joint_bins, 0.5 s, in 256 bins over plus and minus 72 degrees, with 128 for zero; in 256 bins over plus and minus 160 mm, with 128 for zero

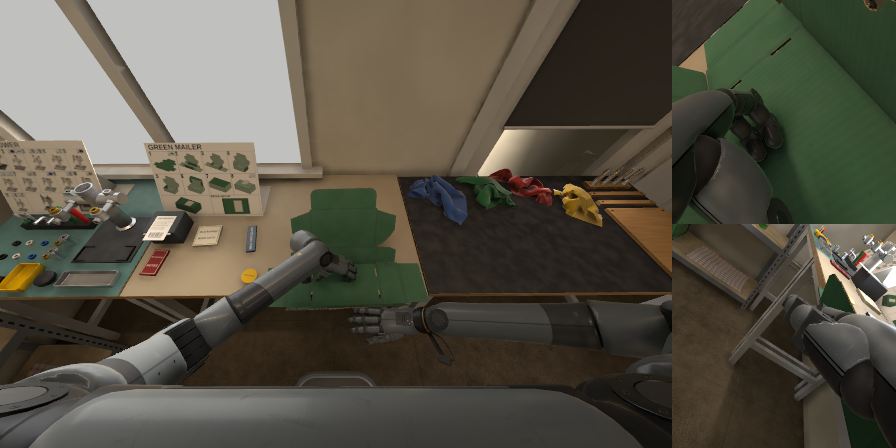R joints 31 71 -91 118 105 -6 -72, 284 -140 807, 3 20 -98, 14 97 21, 28, tips 58 103 73, 33 143 97, 6 153 102, -22 143 98. L joints 20 19 -47 86 48 -62 -45, 458 4 806, 0 12 -99, -6 99 11, 79, tips 18 14 121, 27 -81 104, 6 -84 109, -16 -79 105. Torso joints 801. Base. Head 0 52. Camera 122 0 1549, 62 0 -79, 0 -100 0

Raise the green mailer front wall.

195 112 66 129 155 150 135 75 128 128 128 128 128 128 128 128 128 128 129 127 128 128 128 128 128 128 128 172 128 128 128 128 128 128 128 128 128 128 128 128 127 128 128 128 128 128
